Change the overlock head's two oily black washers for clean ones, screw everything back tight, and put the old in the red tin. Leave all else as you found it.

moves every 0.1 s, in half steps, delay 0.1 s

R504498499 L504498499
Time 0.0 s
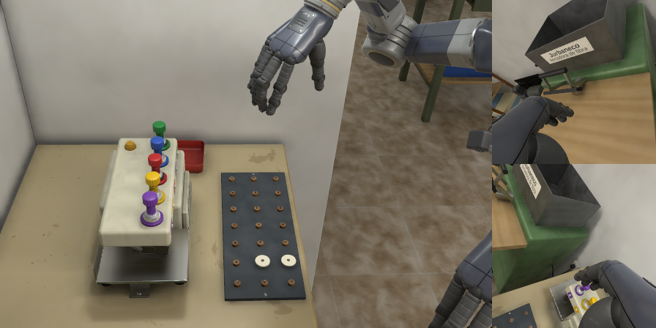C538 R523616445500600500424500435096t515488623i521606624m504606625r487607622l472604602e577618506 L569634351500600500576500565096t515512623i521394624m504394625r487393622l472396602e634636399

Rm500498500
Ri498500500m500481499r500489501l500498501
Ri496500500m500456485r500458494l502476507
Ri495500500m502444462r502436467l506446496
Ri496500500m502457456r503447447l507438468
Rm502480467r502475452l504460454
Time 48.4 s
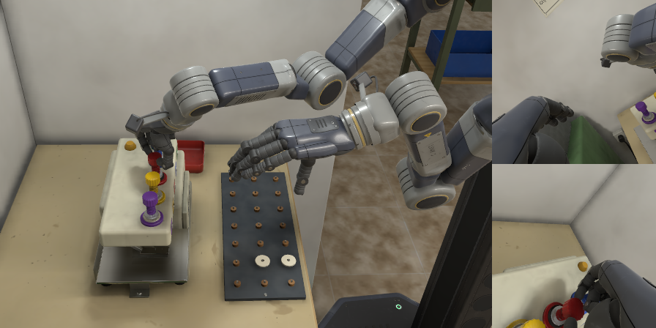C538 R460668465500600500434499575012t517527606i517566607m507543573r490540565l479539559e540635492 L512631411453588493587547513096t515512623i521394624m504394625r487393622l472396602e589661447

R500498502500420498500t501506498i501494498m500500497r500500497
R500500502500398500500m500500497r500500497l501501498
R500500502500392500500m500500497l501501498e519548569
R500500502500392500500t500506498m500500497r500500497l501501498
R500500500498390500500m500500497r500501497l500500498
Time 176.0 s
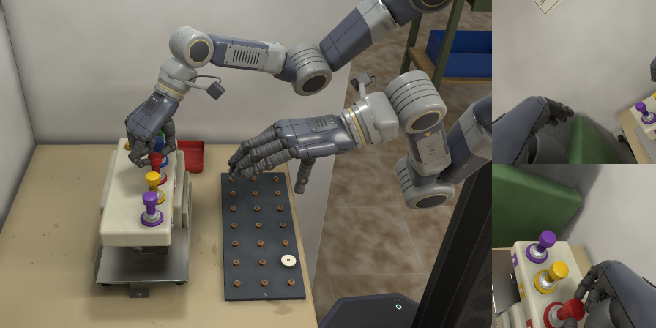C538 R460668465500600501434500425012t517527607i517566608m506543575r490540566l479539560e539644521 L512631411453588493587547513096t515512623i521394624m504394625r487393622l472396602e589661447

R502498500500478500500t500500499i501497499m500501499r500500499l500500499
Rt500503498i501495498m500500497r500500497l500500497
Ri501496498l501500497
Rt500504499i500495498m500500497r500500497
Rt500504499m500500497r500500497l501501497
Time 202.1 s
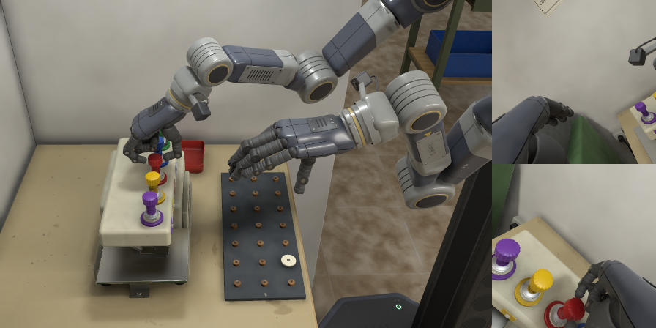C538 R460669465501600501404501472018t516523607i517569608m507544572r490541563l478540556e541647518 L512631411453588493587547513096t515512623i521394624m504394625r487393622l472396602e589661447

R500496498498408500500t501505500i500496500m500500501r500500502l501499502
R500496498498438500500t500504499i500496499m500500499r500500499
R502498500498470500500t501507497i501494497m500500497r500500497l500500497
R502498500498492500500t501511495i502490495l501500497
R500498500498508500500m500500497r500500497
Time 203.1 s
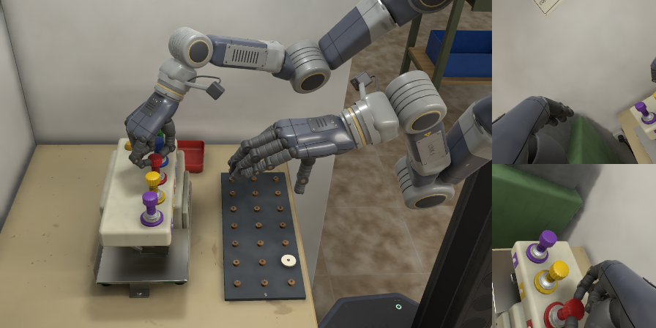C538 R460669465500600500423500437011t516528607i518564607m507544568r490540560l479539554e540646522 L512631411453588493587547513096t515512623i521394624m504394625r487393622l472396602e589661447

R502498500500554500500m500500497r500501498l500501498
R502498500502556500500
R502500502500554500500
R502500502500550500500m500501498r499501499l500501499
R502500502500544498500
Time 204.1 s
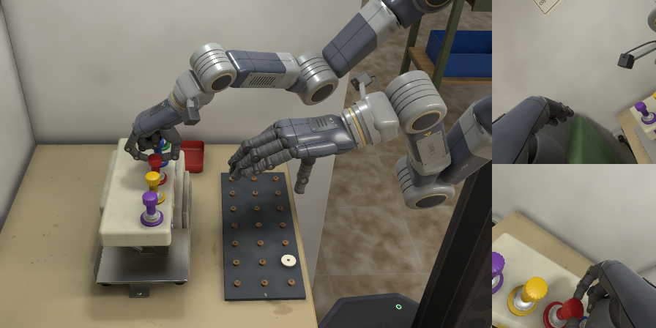C538 R460669465500600500400500505011t514528607i518565608m507545563r490542556l478542551e541646514 L512631411453588493587547513096t515512623i521394624m504394625r487393622l472396602e589661447

Rt504508497i501493497
Rt501501500i500499500
Rt500499500i500501500
Rt500497500i500503500
Rt500495501i500504500
Rt500494500i499507500m500500502r500499502l500499501
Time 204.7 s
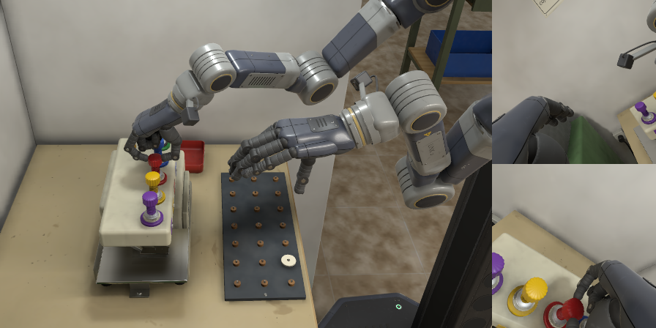C538 R460669465500600500400500505014t514526607i519566608m507545563r490542556l478542551e541646514 L512631411453588493587547513096t515512623i521394624m504394625r487393622l472396602e589661447

Rt501495499m500499506r500497503l501497503
Rt502498499m500498507r500499506l501498505
Ri499501500m500499507r500499504l500499503
Rm500500506r500500503l500500502
Rt501500500r500500502l500500503
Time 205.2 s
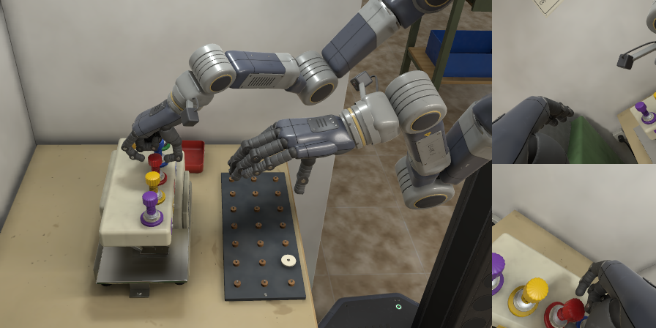C538 R460669465500600500400500506021t516521607i517573608m507543570r490540561l478540555e541646514 L512631411453588493587547513096t515512623i521394624m504394625r487393622l472396602e589661447

Rr500500502
Rr500500502
Rr500500502l500500502
Rr500500502
R502494500r500500502
R502486500l501500501
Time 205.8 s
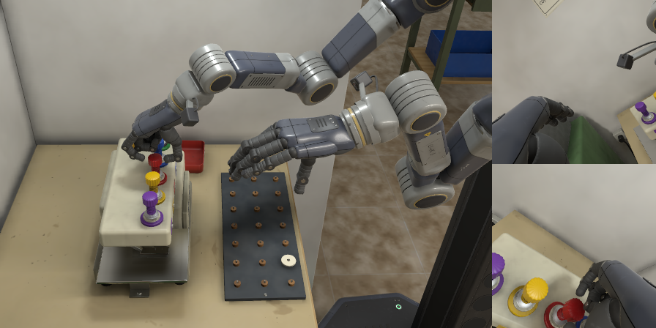C538 R460669465500600500400500506022t516521607i517573608m507544574r490540565l478540559e541646514 L512631411453588493587547513096t515512623i521394624m504394625r487393622l472396602e589661447

R504478502
R504470504500504500500
R501468512500512500500
R500472526500520500500
R501482538500528500500
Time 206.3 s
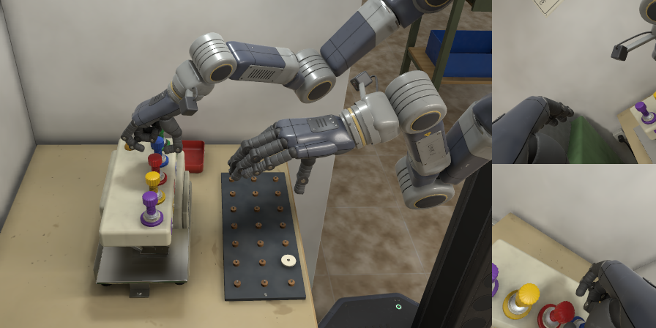C538 R460662467500600500401500512022t516521607i517573608m507544574r490540566l479540560e539643513 L512631411453588493587547513096t515512623i521394624m504394625r487393622l472396602e589661447

R501490544500532500500
R501494542502534500500
R501496540502534500500
R501498538500534500500
R501498538500534500500e492490505
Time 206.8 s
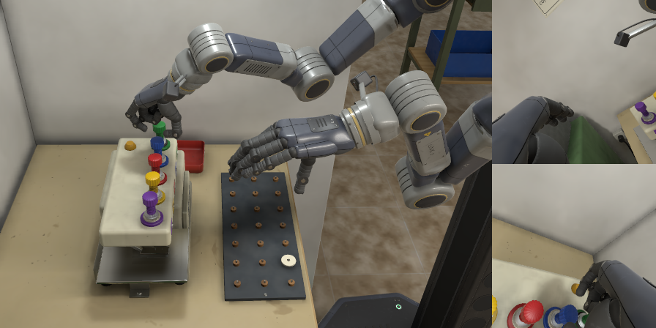C538 R459660478500600500409500542022t516521607i517573608m507544574r490540566l479540560e538643513 L512631411453588493587547513096t515512623i521394624m504394625r487393622l472396602e589661447

R501498538502534500500
R501498540502534500500
R501502540500532500500
R501504542500530500500
R501508538500526500500
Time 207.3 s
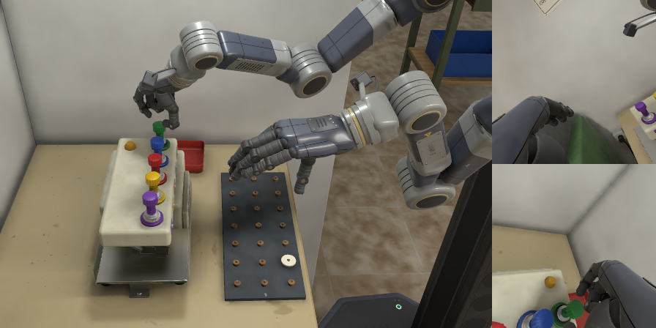C538 R459660488500600500425500567022t516521607i517573608m507544574r490540566l479540560e537641514 L512631411453588493587547513096t515512623i521394624m504394625r487393622l472396602e589661447

R502512526500520500500
R503512514500512500500
hold
hold
hold
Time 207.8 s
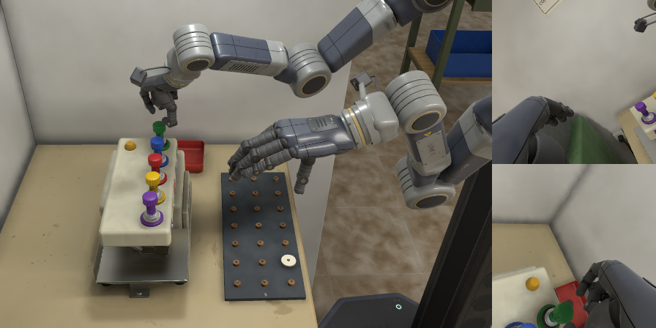C538 R459663494500600500437500578022t516521607i517573608m507544574r490540566l479540560e537641514 L512631411453588493587547513096t515512623i521394624m504394625r487393622l472396602e589661447

hold
Re505502486
Re510506473
Re512508471
hold
hold
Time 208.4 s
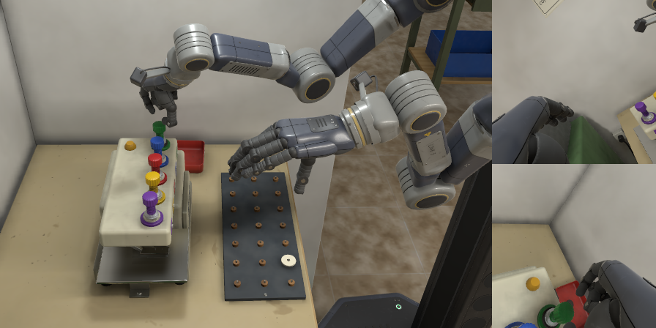C538 R459663494501600500437501577022t516521607i517573608m507544574r490540566l479540560e539643509 L512631411453588493587547513096t515512623i521394624m504394625r487393622l472396602e589661447

hold
R500506502
R500514502502500502500
R502520500
R502520500
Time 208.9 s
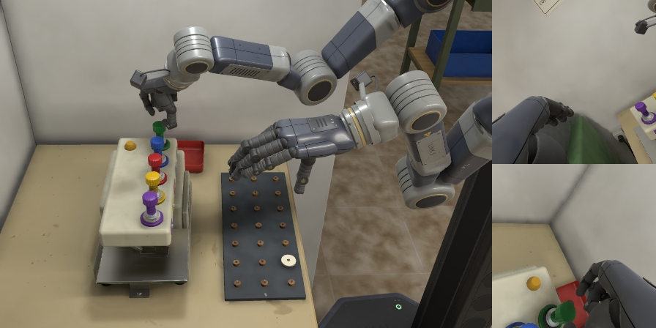C538 R459665494500600501437499577022t516521607i517573608m507544574r490540566l479540560e539643509 L512631411453588493587547513096t515512623i521394624m504394625r487393622l472396602e589661447

R502516500
R502512500
hold
R502502502
Rt500504500i500496500
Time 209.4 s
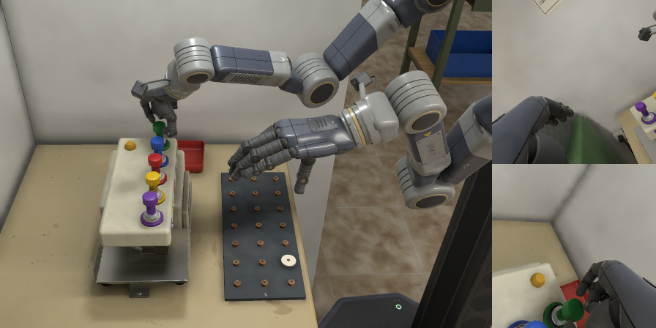C538 R459669494500600501437499577022t516521607i517573608m507544574r490540566l479540560e541645510 L512631411453588493587547513096t515512623i521394624m504394625r487393622l472396602e589661447

Rt501512500i501489500
Rt500503499i500497499l500500499
Rt500498500i500498500l500499500
Rt500497499i500499500
Rt500503498i501493498m500500499r500500498l500500499
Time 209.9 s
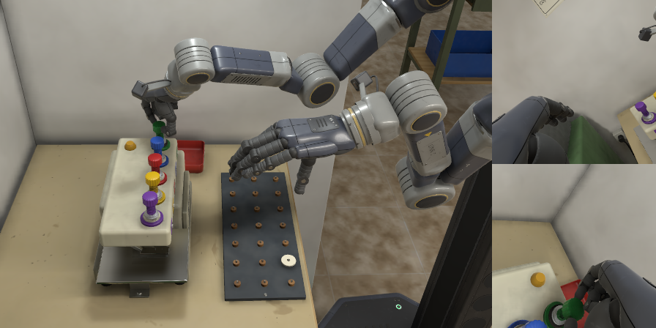C538 R459669494500600501437499577016t517525606i517567607m507544574r490540566l479539559e541645510 L512631411453588493587547513096t515512623i521394624m504394625r487393622l472396602e589661447

R502498500t501509497i502488496m500500497r500500497l501500497
Rt500502500i500498500m499500501r500500501l500501500
Rt500503500i500498500m499500501r500500501l500500501
Rt501508498i501493497m500500499r500501499l500501499
Rt501511495i502489494m500500497r500500497
Rr500500497
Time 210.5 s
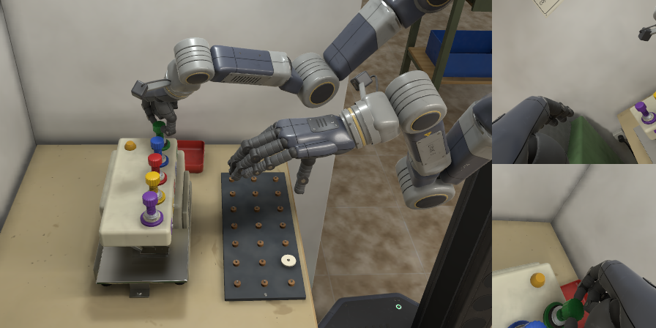C538 R459669494500600501437499577011t517527607i518564608m506544572r490540564l479540558e541645510 L512631411453588493587547513096t515512623i521394624m504394625r487393622l472396602e589661447

Rt502512495i503486494m500500497r500500497l501500498
Rm500500497r500500497l501500498
Rm500500497l500500498
Rm500500497r500500497l500500498
hold
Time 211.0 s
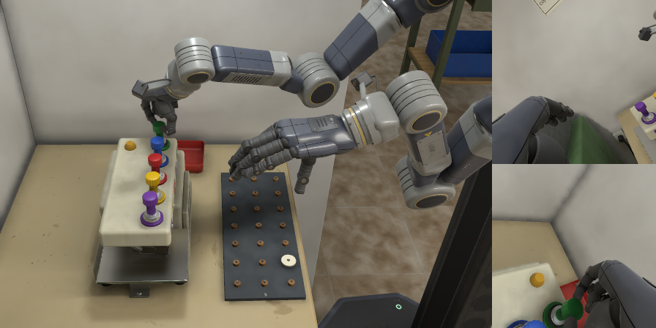C538 R459669494500600501437499578011t517527607i519564608m506544568r490540560l479540555e541645510 L512631411453588493587547513096t515512623i521394624m504394625r487393622l472396602e589661447

R500500500500494500500i501486493m500500497r500501497l500501498
R500500500500486500500
R500500500500472500500
R502500502500456500500m500501498r499501499l500501498
R500500502500442500500
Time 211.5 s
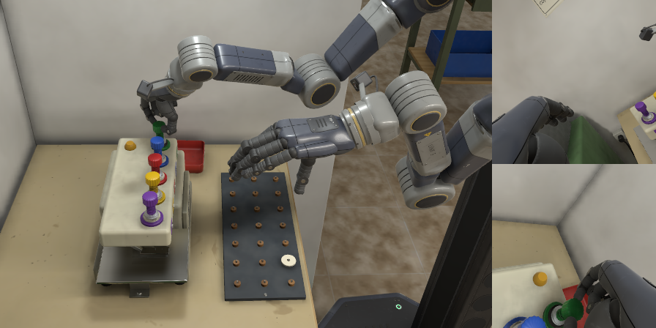C538 R459669494500600501425499566011t518527607i518564608m506544564r490541557l478541552e543648513 L512631411453588493587547513096t515512623i521394624m504394625r487393622l472396602e589661447

R500502500500430500500
R500502500500412500500t500513494r500502499
R500502500500398500500
R500502500500392500500
R502502500500390500500
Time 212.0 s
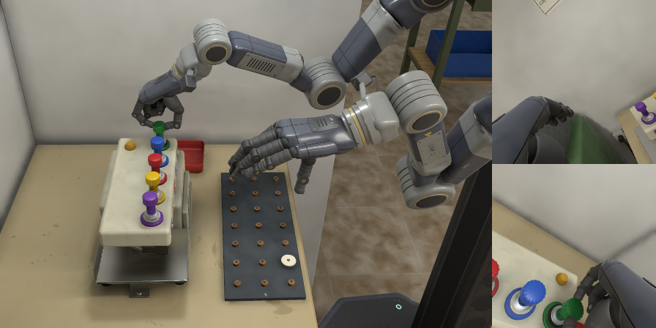C538 R458669494500600501400500492011t518527607i518564608m506545563r490543556l478542551e548653525 L512631411453588493587547513096t515512623i521394624m504394625r487393622l472396602e589661447

R502502500500390500500
R502502500498396500500t500510496i502489495
R502500502498426500500t500503499i501496499
R502500502500458500500t500499500i500501500
R502502502500482500500t500498500i500502500
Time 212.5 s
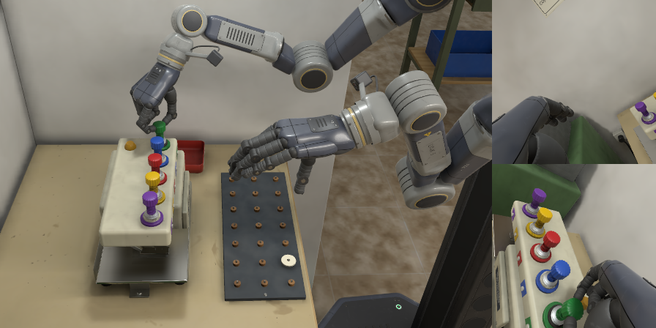C538 R458669494499600500442499419012t518527607i518564609m506545563r490543556l478542551e540646531 L512631411453588493587547513096t515512623i521394624m504394625r487393622l472396602e589661447

Rt499496500i499503500
R504500502500512498500t499495500i499504500
R504498500500528498500t499497499i499506499m500499505r500498504l500498504
R504498500500560500500t500500499m500498507r500499503l500499503
R504498500500594500500t500501499i500502499m500499509r500498507l501498506
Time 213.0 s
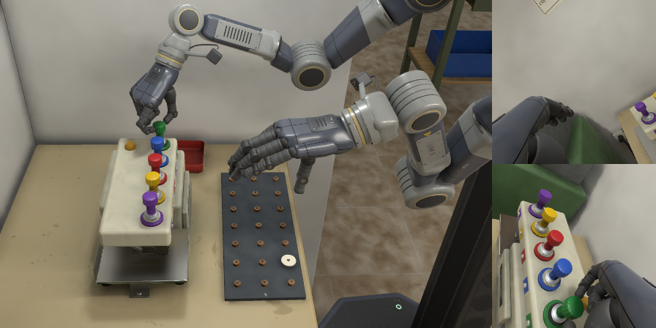C538 R458669494500600500432500426019t517522607i517570608m506544565r490542558l478541552e544649530 L512631411453588493587547513096t515512623i521394624m504394625r487393622l472396602e589661447

R504498498500606500500i500499500m500500506r500500504
R504498498502608500500m500501504r500500504l500500503
R504498498502610500500r500500502l500500502
R502500498502610502500t500504500i500496500m500500502r500499503l500499503
R502498498502608502500t500505500i501495500m500500501l501499502
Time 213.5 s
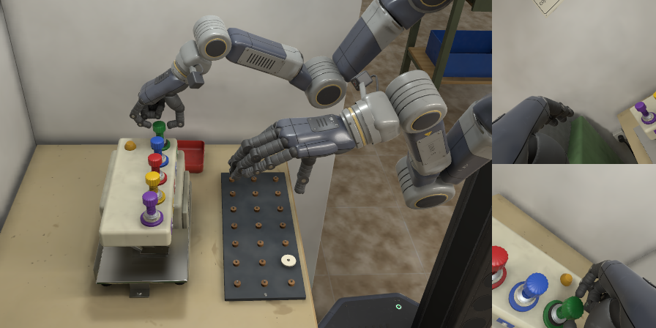C538 R459669494500600500402500519018t517523606i517570608m506544573r490541564l478540558e547652519 L512631411453588493587547513096t515512623i521394624m504394625r487393622l472396602e589661447

R504496500502602500500i501495500
R504496500502576500500t500499500i500499500
R502496498502542500500t500501499i500498498m500500499r500500499l500500499
R502498500500518500500t501506497i501494496m500500497r500500497l500500498
Rt501513495i502488494l501500497
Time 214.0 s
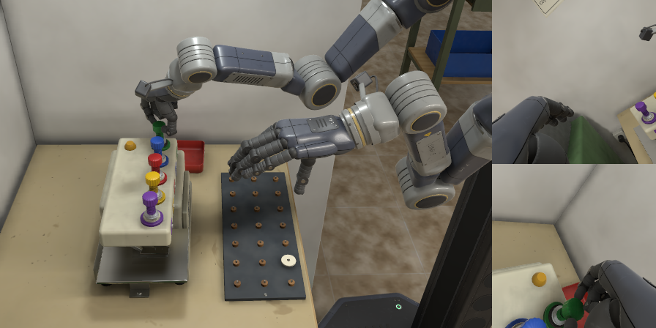C538 R459669494499600501435499576014t517526606i517566608m506543574r490540566l479539559e541645509 L512631411453588493587547513096t515512623i521394624m504394625r487393622l472396602e589661447

Ri502489496m500500497r500500497
Rt501512496m500500497r500500497l501501497
Rm500500497
Ri502489495m500500497r500500497l500500498
R502500502500494498500t501510496i502490496m500500497r500500497l500500498
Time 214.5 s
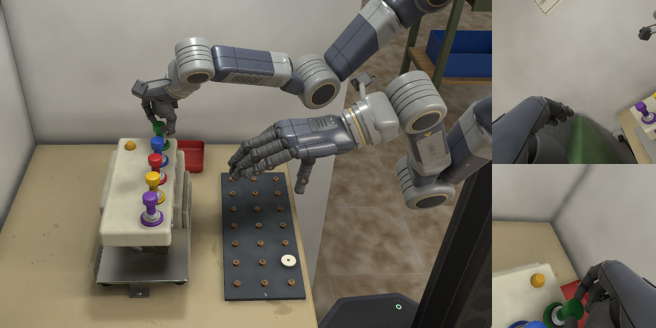C538 R459669494499600501437499578011t517528606i518564607m506544569r490540561l479540555e541645509 L512631411453588493587547513096t515512623i521394624m504394625r487393622l472396602e589661447

R502500502500482500500t501508496i501491496m500500497l500500498
R500500502500456500500t500508497i501492497m500500497r500501497l500501498
R500502502500422500500t500507497i501493497m500500497
R500502502500398500500m500501498l500501499
R500502502500392500500t500506497m500501498r499501499l500501499
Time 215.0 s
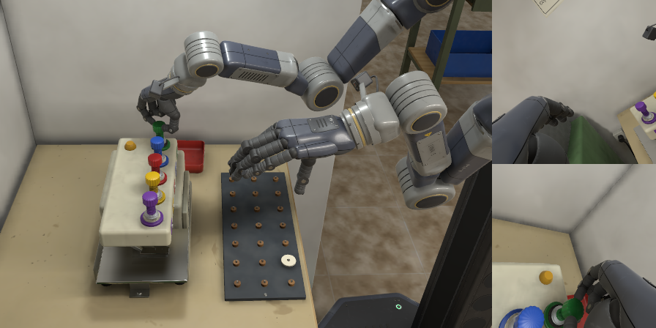C538 R459669494500600501414499552011t518528607i518564607m506544565r490541557l479540552e545650514 L512631411453588493587547513096t515512623i521394624m504394625r487393622l472396602e589661447

R500502502500390500500
R500502500498390500500i500494498m500501499r499502499l500501499
R500502500498390500500t499505497
R500502500500390500500
R500500500500410500500t499503499i500497499
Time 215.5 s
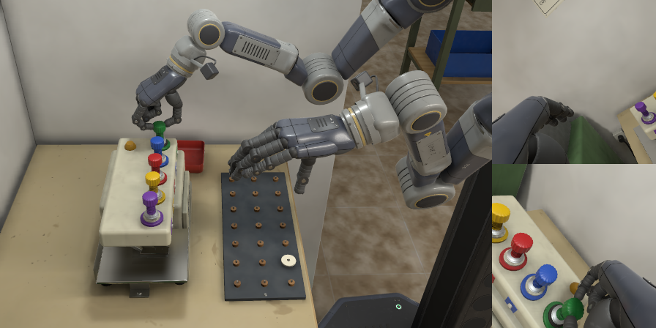C538 R458669494500600500412500452012t518528607i518565607m506545562r490543556l478542551e546652527 L512631411453588493587547513096t515512623i521394624m504394625r487393622l472396602e589661447

R502500502498442500500t500500501i500499500r500499500
R502500502t500498500i500501500
R502500502500506500500t500496501i500503500
R502500502500542500500t499496500i500504500
R504500500500580500500
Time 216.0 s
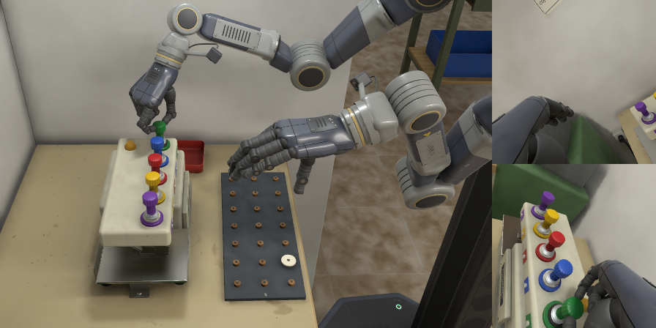C538 R458669494500600500437500422015t519525607i517567607m506545562r490542556l478542551e543648529 L512631411453588493587547513096t515512623i521394624m504394625r487393622l472396602e589661447

R506498498500602500500m500499501r500500501l500499501
R504496498500608500500m500499505r500499502e524520472
R502498498500608500500m500499506r500499506l501498505
R502498500502608500500t499500499m500501507r500499505l501499503
R504498498502610500500t500506499i500495500m500500508r500499508l501499507
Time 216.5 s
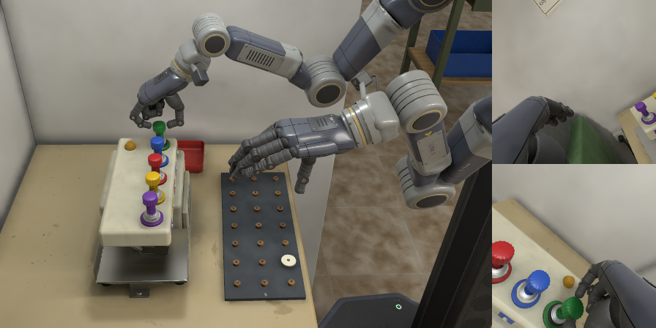C538 R458669495500600499400500498018t518523607i517569607m506544566r490541558l478540552e549653523 L512631411453588493587547513096t515512623i521394624m504394625r487393622l472396602e589661447

R504498498502610502500m500499506
R504496498502590502500t500504500
R502496500502558500500t500499500i500500499
Rt500501499i500498499m500500499r500500499l500500499
R502498502500492500500t501504498i501496498m500500497r500500497l500500497
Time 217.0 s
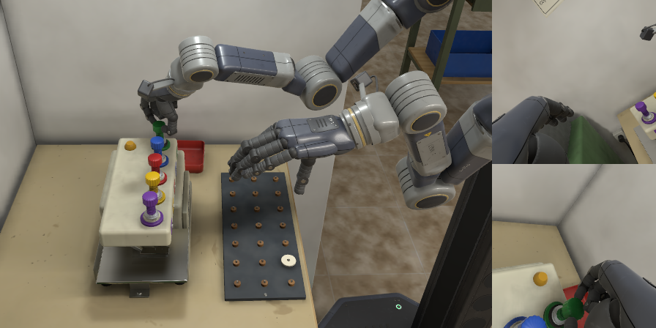C538 R459669494499600501435499576013t517526607i517566607m506543574r490540566l479539559e542645509 L512631411453588493587547513096t515512623i521394624m504394625r487393622l472396602e589661447

R502498502500458500500t501505498i501495498l501500497
R500498502500420498500t501506498i501494498m500500497r500500497
R500498500500398500500t500506498m500500497r500500497l501501498
R500498500500392500500m500500497l500500498e524526558
R500498500500390500500m500500497r500500497l500500498
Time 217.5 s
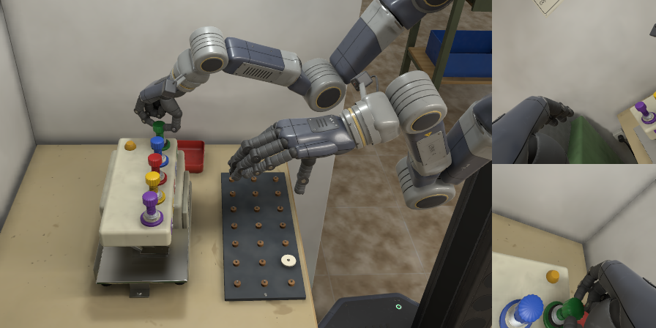C538 R458669494500600500403500523010t518528606i518564607m506543570r490540562l479540556e548653521 L512631411453588493587547513096t515512623i521394624m504394625r487393622l472396602e589661447

R500498500500390500500m500500497r500500497l500500498
R500498500498390500500t499505498m500500497l500501498
R500500500498390500500
R500498500498410500500t499502499i500497499
R502498500498444500500t500499500i500499500m500500502r500500501l500499501
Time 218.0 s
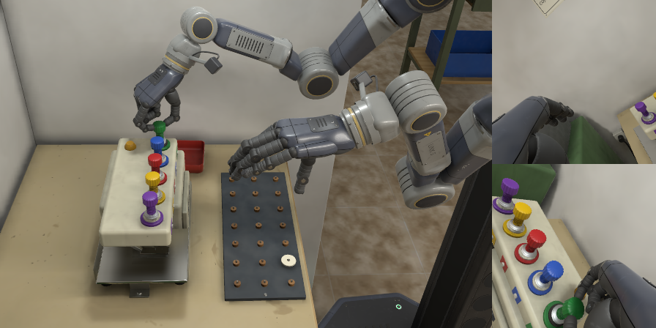C538 R458669494500600501425500434010t518528606i518564607m506543566r490540559l478541553e544650529 L512631411453588493587547513096t515512623i521394624m504394625r487393622l472396602e589661447

Rt500498500i500501500m500500502
R502498500498506500500t500497501i500503500
R504500502500540500500t499496501i499504500
R504500502500578500500t499497500
R504498500500602500500m500500501r500500501l501500501
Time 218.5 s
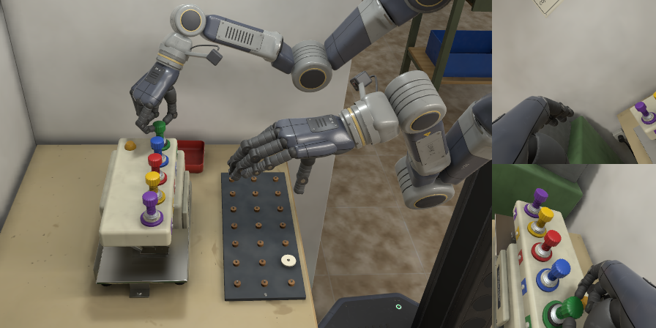C538 R458669495499600500426500433016t518525607i517568608m506543567r490540560l478540554e545651529 L512631411453588493587547513096t515512623i521394624m504394625r487393622l472396602e589661447

R504498498500608500500i500501500m500500504r500500503l500500503
R504498498500610500500m500500505r500501503
R504498498502610500500m500500505r500501503l500500503
R502498498502608500500t500505500i501495500m500500504r500500504l501500504
R502498498502608500500
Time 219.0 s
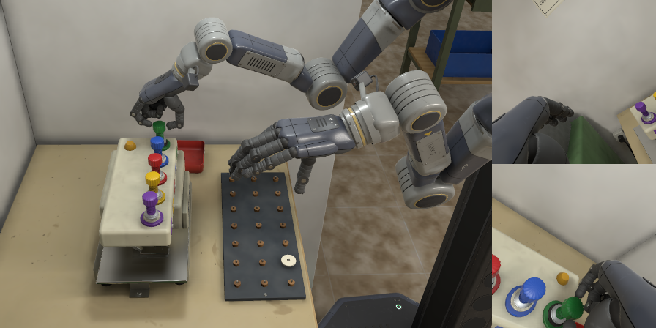C538 R459669495500600500404500529017t518524607i517570608m506543573r490540563l478539557e547652517 L512631411453588493587547513096t515512623i521394624m504394625r487393622l472396602e589661447

R504498498502592500500
R504496498502558500500t500500499i500500499
Rt500502498i500499498m500500498r500501498l500500498
R502498502500494500500t500504498i500496498m500500497r500500497
R502500502500458500500t500503499i500498499l501500497
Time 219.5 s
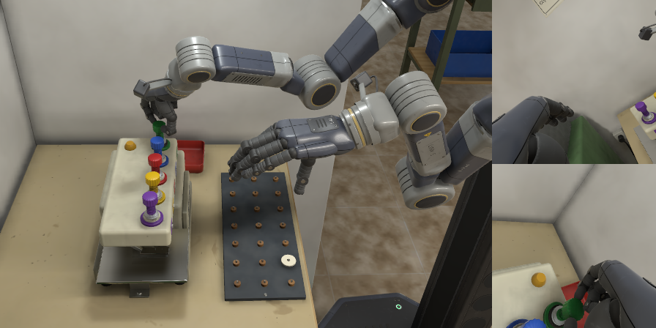C538 R459669494500600501434499575012t517526606i518565607m506543574r490540565l479539559e542646510 L512631411453588493587547513096t515512623i521394624m504394625r487393622l472396602e589661447

R500500502500420500500i500498501m500500497r500500497l501500497e526534550
R500500502500398500500i500498500m500500497r500500497
R500500502500392500500t500503499m500500497r500500497l500500498
R500500502500390500500i501496499m500500497r500500497l500500498
R500500502500390500500t499504498i501496498m500500497l500500498
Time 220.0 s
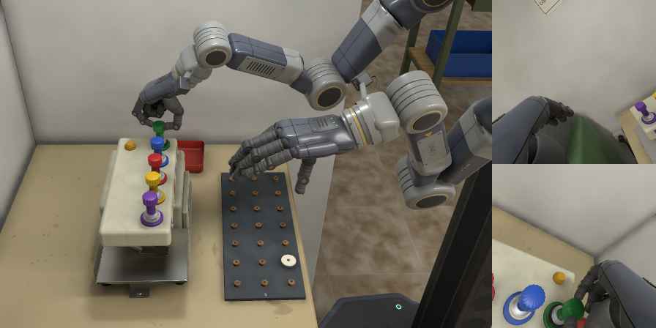C538 R458669494500600501400500502011t518528606i518565607m506543569r490540561l479540555e548654523 L512631411453588493587547513096t515512623i521394624m504394625r487393622l472396602e589661447

R500500500500390500500i501495498m500500497r500501498l500501498
R500500500498390500500i501494498m500500497r500501498l500501498
R500498500498410500500t499502499i500497499m500500499r500500499l500500499
R500498500498442500500t500499500i500500501m500500502r500499501l500499501
Rt500498500i500502500
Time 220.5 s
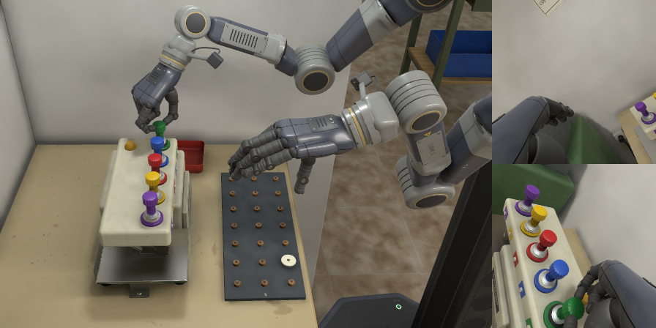C538 R458669494499600500439500421010t518529606i518565607m506543565r491540558l479540553e541646530 L512631411453588493587547513096t515512623i521394624m504394625r487393622l472396602e589661447

R502498502498506500500t500496501i500503500
R502500502500542500500t499496501i500504500
R504500502500580500500t499498500
R506498500500600500500m500500501r500500501l500500501
R504496498500606500500i499501500m500500504r500501504l500500502
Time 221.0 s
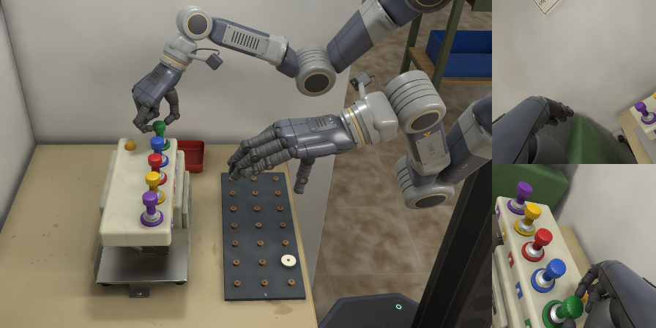C538 R458669495500600500414499449017t518524607i518569608m506543568r491539559l478539554e547653527 L512631411453588493587547513096t515512623i521394624m504394625r487393622l472396602e589661447

R504498496500608500500t499500500m500500505
R504500498502610500500m500500505r500500502
R502500498502610500500t500505500i500495500r499500504l501500504
R502498498502610500500m500500502
R504496498502590500500i501495500
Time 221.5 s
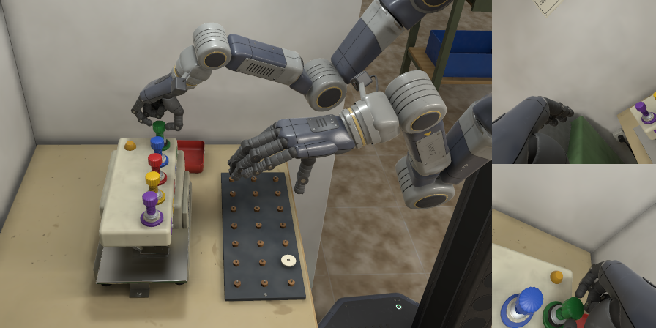C538 R458669495500600500408500539016t517525606i517569608m506543573r490540563l478539557e547652517 L512631411453588493587547513096t515512623i521394624m504394625r487393622l472396602e589661447

R504496498502556500500t500501499i500500499
R502498500500528500500t501503498i500499498m500500498r500500498l500500498
R502498502500512498500t501504498i501497498m500500497r500500497
Rt501503499i500498499m500500497l501500497
Rt500503499i500498500m500500497r500500497l501500497
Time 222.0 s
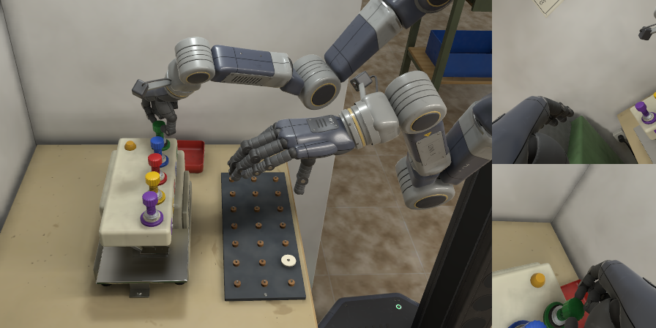C538 R459669494500600500437500578011t517528606i518565606m506543572r490540564l479539558e541645508 L512631411453588493587547513096t515512623i521394624m504394625r487393622l472396602e589661447

Rt500504499i500497500m500500497r500500497
R500498502500492500500t500502499i500499500m500500497l500500498e499500510
R500498502500482500500m500500497r500501497l500501498e503508518
R500500502500456500500m500501498
R500500502500420500500t500503499i500497499m500501498
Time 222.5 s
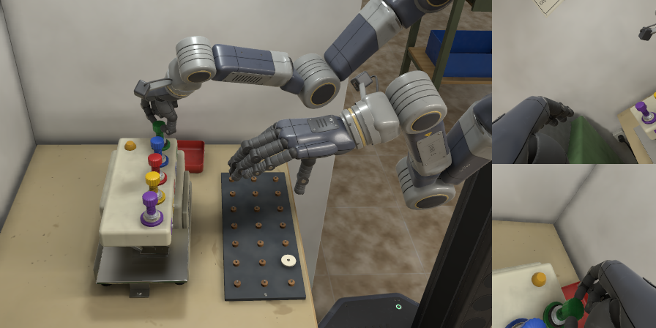C538 R459669494500600501432499574011t517528606i518565607m506543568r490540561l479540554e542646510 L512631411453588493587547513096t515512623i521394624m504394625r487393622l472396602e589661447

R500500504500398500500m500501498r500501498l500501499
R500500504498392500500t500504499i501496499m500501498l500501498
R500500502498390500500t500505498i501496498m500501497r500501498
R500500502500390500500t499505498i501495498r500501498
R500500502500390500500
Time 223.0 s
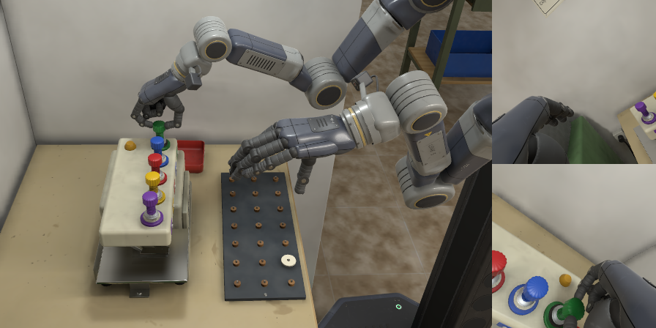C538 R458669494500600501402500481012t518528606i518565607m506545564r490542558l478541552e548653525 L512631411453588493587547513096t515512623i521394624m504394625r487393622l472396602e589661447

R500500502498390500500t499506498i501494498r500501499
R500498502496408502500t499503499i500497499
R500498502498442502500t500500501i500501500r500500501
Rt500498500i500502500
R500498502498506500500t500496500i500503500
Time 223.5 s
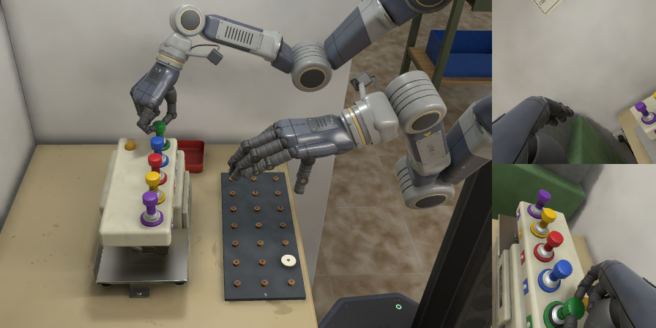C538 R458669494499600500443500418012t519528607i518566607m506545563r490542557l478541552e541646530 L512631411453588493587547513096t515512623i521394624m504394625r487393622l472396602e589661447

R502500500498540500500t499496500i499503500
R504500500500578500500i500502500
R506498500500602500500m500499503r500500502l500499501
R506496498500608500500i500501500m500500506r500499505l501497503
R504498498500608500500m500500506r500499504l500498505
